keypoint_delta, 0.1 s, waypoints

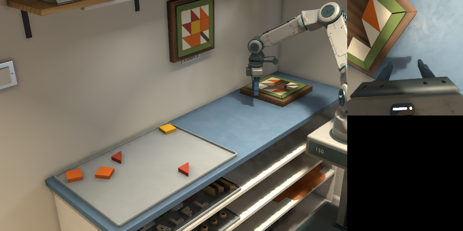R 351 841 1942, 0 100 0, -5 0 -100, 69. Base. Camera 918, -2 44 90, 100 5 0

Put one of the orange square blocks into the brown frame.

R451499459498501497501499497 B499500500
